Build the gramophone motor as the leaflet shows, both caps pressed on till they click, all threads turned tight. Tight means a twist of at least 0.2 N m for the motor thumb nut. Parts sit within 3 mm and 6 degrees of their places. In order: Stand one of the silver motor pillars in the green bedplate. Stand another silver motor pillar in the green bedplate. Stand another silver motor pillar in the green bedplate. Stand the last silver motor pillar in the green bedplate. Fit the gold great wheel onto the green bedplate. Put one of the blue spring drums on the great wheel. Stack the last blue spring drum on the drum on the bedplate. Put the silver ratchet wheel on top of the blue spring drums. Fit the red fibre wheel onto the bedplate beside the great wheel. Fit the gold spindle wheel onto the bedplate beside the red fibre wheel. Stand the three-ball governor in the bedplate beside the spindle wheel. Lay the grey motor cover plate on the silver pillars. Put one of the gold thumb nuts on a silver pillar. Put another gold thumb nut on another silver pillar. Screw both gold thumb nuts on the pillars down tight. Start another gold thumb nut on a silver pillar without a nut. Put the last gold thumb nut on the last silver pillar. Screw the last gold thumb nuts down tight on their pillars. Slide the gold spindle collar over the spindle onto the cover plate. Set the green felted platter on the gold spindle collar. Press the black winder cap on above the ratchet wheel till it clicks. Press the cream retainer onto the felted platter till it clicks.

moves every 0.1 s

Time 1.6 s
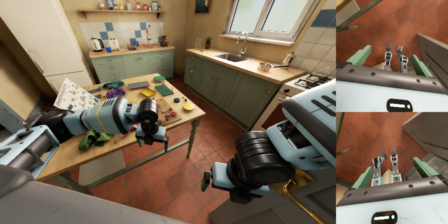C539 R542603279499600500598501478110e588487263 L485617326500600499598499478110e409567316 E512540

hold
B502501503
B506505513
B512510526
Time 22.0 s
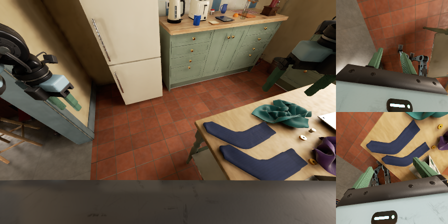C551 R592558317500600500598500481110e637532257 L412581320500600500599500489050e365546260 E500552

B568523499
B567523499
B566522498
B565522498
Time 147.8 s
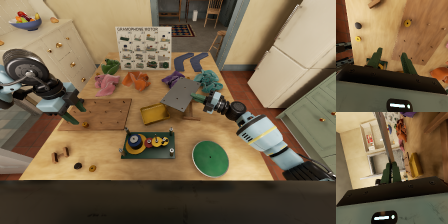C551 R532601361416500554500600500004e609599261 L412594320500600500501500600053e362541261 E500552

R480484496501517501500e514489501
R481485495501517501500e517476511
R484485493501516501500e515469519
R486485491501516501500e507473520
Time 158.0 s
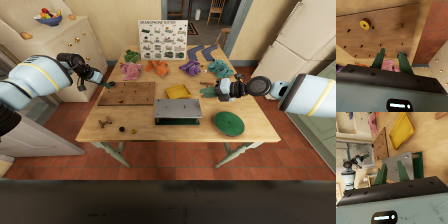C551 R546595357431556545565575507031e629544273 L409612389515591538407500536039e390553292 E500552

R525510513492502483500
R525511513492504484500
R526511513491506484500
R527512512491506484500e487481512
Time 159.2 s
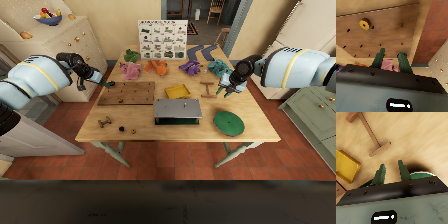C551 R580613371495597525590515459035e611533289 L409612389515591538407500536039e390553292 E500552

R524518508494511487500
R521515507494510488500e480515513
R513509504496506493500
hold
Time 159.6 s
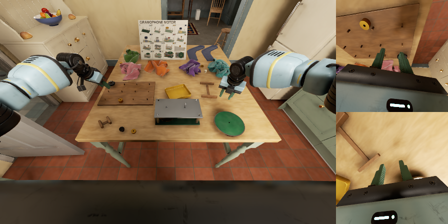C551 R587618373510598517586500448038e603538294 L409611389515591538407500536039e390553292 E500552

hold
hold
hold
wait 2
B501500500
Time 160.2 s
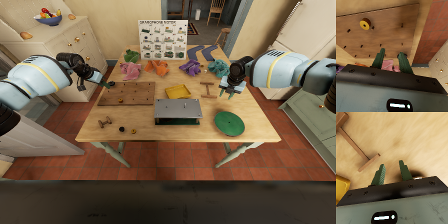C551 R587618373510598517586500448038e603538295 L409611389515591538407500536039e390553292 E500552

B505500500
R500500501 B513501500
B523502500
L500502502499500500500 B532504500
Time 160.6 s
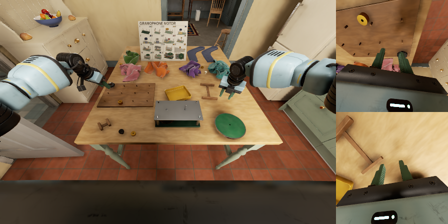C551 R587618374510598518586500448038e603538296 L409611389515591539407500536039e390553293 E500552

B540505500
B547505501
B554505501
B559506500
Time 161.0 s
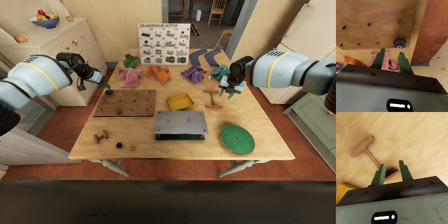C551 R587618374510598518586500448038e603538295 L409611389514591538407500536039e390553293 E500552

L500502502 B564507500
B567507500
B568507501
B568507501
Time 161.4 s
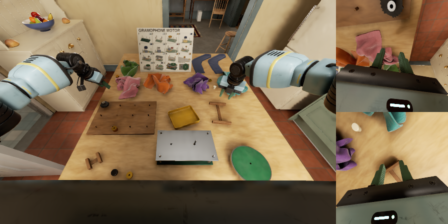C551 R587618373510598517586500448038e603538295 L409612389515591538407500536039e390553292 E500552

B567507500
B565507500
B561507500
B556506501
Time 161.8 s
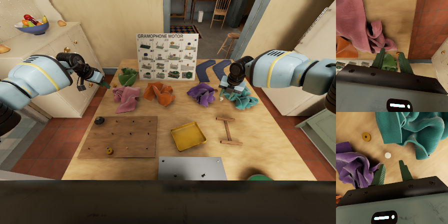C551 R587618373510598517586500448038e603538294 L409612389515591538407500536039e390553292 E500552

B551505501
B544504500
B536504500
B528503500
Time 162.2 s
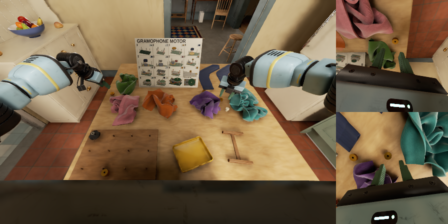C552 R587619373510598517586500448038e603537294 L409612389514592538407500536039e390553291 E500552

B519502500
B509501500
hold
hold
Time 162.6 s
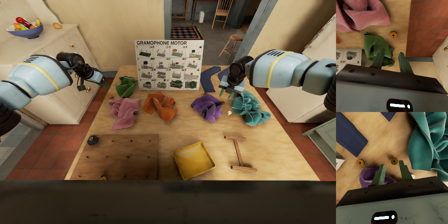C551 R587618373510598517586500448038e603538294 L409612389515592538407500536039e390553292 E500552

hold
hold
hold
hold
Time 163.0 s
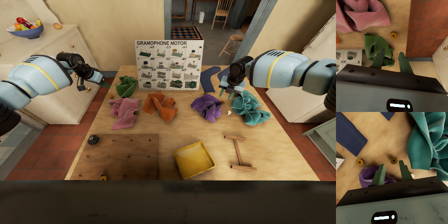C551 R587618373510598517586500448038e603538295 L409611389515591538407500536039e390553292 E500552

hold
R501508500 L501513501
R503517500 L502528503
R503523500 L502537504
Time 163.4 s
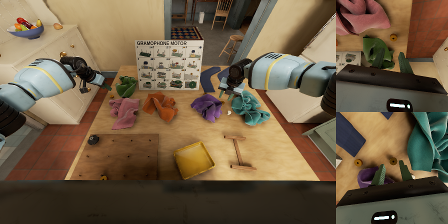C551 R588622373510598517586500448038e603540295 L409617389515591538407500536039e392556293 E500552

R503522501 L502537504
R502519501 L501532502
R501515500 L500523500
R500509500 L500511500
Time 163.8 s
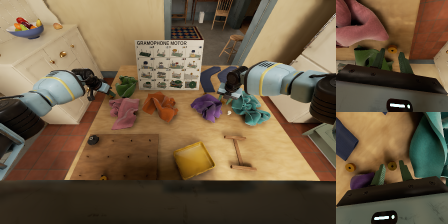C551 R589630373511598517586500448038e601545296 L409631390515591538407500536039e397562294 E500552

L501504500
L500500500
R499500499501500500494 L499500500500500500494
hold
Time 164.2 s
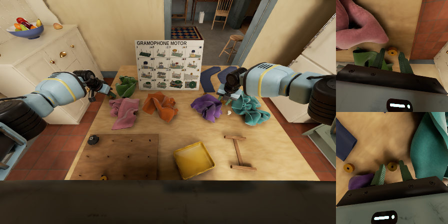C551 R589631373510598518586500448033e601546296 L410632390515591538407500536036e398563295 E500552

R500500500500500500494
L500500500500500500494
R500500500500500500494
L500500500500500500494
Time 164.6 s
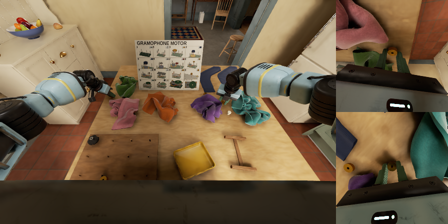C551 R589631373510598518586500448024e601546296 L410632390515591538407500536027e398563295 E500552

R500500500500500500494
hold
R500500500
L500500500500500500494
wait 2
R500486500 L500487500
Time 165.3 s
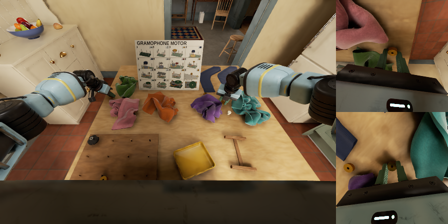C551 R589631373511598518586500448023e601546296 L410631390515591538407500536025e398563295 E500552

R500471500e505480498 L500473499
R499459498e507473497 L501459497
R497459495e508474495 L504456493500501500500
R495468493499495500500 L513463482500503500500
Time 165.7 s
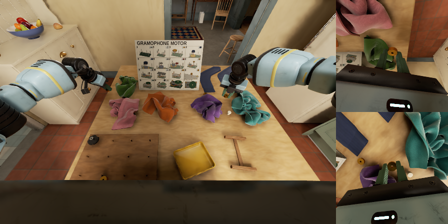C551 R588614372510598519586501449023e605536294 L411614388515591538407500537025e391555292 E500552

R492481490499490500500 L522476469500504500500
R489490487500486500500 L527487461500505500500
R488493486500483500500 L530492458499505500500
R487496484500481500500 L531495457499505500500
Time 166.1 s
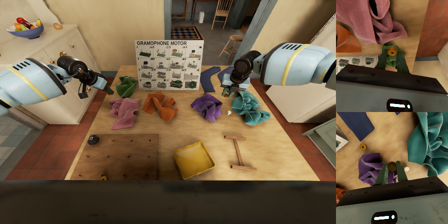C551 R583609367506598520595500470023e610531290 L423608371517591537410499543025e379551283 E500552

R486498483500481500500 L531495458499506499500
R485498482499482500500 L530496458499506499500e487495486
R484497482499482500500 L530496458500505500500
R485498482500482501500 L531495458500505500500
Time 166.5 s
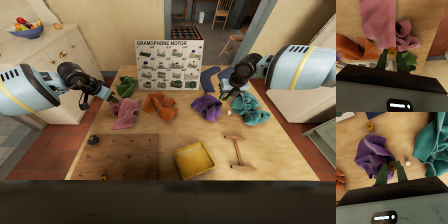C551 R576608359501598521600500498023e614530286 L436606352520591536413499550025e373550277 E500552

R485499482500482501500e508496493 L531496458499505500500
R485498482500482500500e505495495 L530495458499505500500
R485498482499482500500e505496495 L530495458500506500500
R485498482499482500500 L530495458500506499500
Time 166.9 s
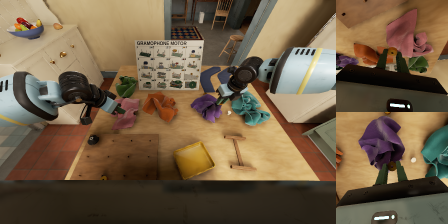C551 R569608351495598520597500525023e617528283 L449604333523591534418499557025e371549274 E500552

R486499481500482500500 L530496459499505500500
R485497482500482500500 L530495459500505500500e505498506
R485498482499482500500 L530496459500505500500
R485498482499482500500 L527495463500505500500
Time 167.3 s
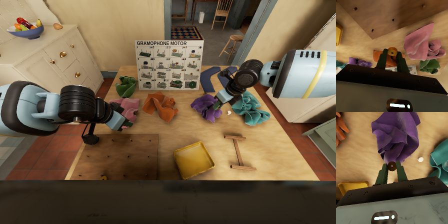C551 R563607343490598518586500551023e619528282 L461602315525591532422500563025e372549276 E500552

R485499481500482500500 L523496468499504500500
R485498481500482500500 L514498481
R486497482500482501500
R485497482499482501500e502497498
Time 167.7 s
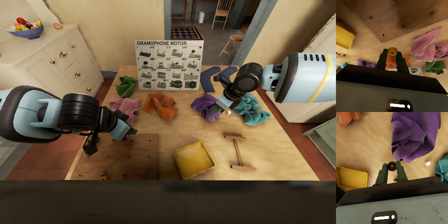C551 R556606335485598515569500572023e621528280 L466601308526591531424500565025e375550280 E500552

R485498481499482500500e499496500 L499500501500501500500e499498499
R485498481500482500500e499498501 Le499497499
R485497482500482500500
R486500481499482500500
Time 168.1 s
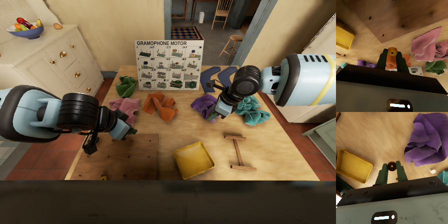C551 R549605327482598510546500589023e620527281 L466601309526591531424500566025e375549279 E500552

R486498481500482500500
R486498481500482500500
R486498481500482500500
R486498481499482500500e495497504
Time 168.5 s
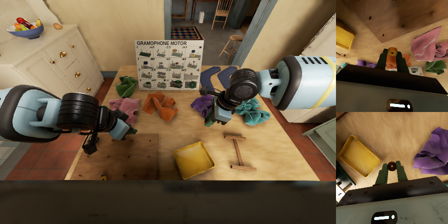C551 R543604319480598505520500598023e619527281 L466601309526591531425500566025e375549279 E500552

R486498481499482500500e495496504
R486497482500482500500e493497505
R486498481500482500500
R486498481499482500500
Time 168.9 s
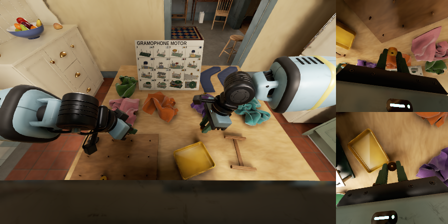C551 R537603311480598499493500600023e617526284 L466601309526591531425500566025e375549279 E500552

R486498481499482500500
R486498481500482501500
R486498481500482501500
R486497481500482500500e487495508
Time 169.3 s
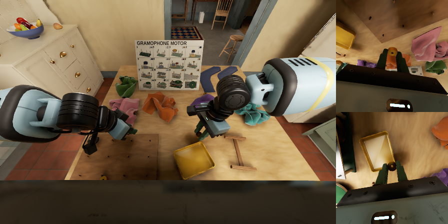C551 R530602302480598493466500594023e613526286 L466601309526591531425500566025e375549279 E500552

R487498481500482500500
R487498482500482500500
R487498481499482500500
R487498481500482500500
